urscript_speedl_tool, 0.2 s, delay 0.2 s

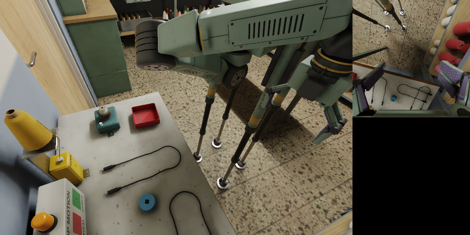R 276 312 274, 0 100 0, 64 0 -77, 120. Base. Camera 530, 1 74 67, 100 -1 0

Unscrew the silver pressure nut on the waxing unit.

speedl(in_tool([-0.019, -0.031, 0.005, 0.00, 0.00, 0.35]), a=5)
rq_move(85)
set_base([0.002, 0.000, 0.00])
